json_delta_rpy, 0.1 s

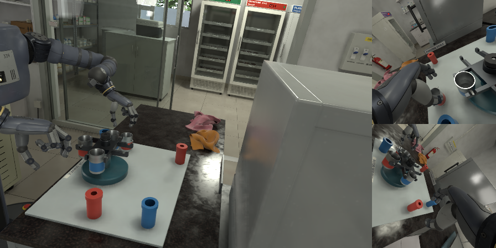R 525 -270 227, 34 6 -94, 53 81 24, 52, tips 15 13 124, 24 80 125, 6 80 125, -10 40 66, -21 39 59. L 520 153 152, 17 -18 -97, -98 -17 -14, 53, tips 15 -13 125, 24 -80 125, 6 -80 125, -10 -40 66, -21 -39 59. Camera 935 -724 599, -16 90 -40, 97 23 13

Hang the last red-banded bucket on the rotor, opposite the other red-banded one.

{"right": {"grip": 0.54}, "left": {"position": {"x": 0.2, "y": 6.6, "z": -3.0}, "rotation": {"roll": -1.5, "pitch": 0.5, "yaw": 6.8}, "grip": 0.54}}
